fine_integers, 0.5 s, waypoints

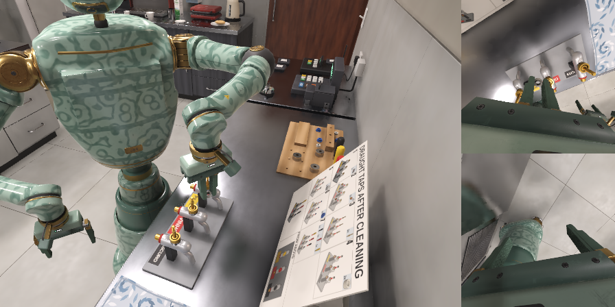R 327 -250 822, 0 0 -100, 0 -100 0, 110. L 517 131 1074, 0 1 -100, 9 -100 -1, 16. Base. Camera 959 -31 1561, -71 35 -61, 43 90 2
32730,-24958,82222,31403,-11,-26,11000,51746,13127,107433,-31285,-1388,53,1568,0,0,0

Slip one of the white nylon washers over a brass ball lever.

32713,-24935,82233,31413,-11,-20,11000,56257,2530,108463,-31234,-2647,-68,1076,6,19,-6
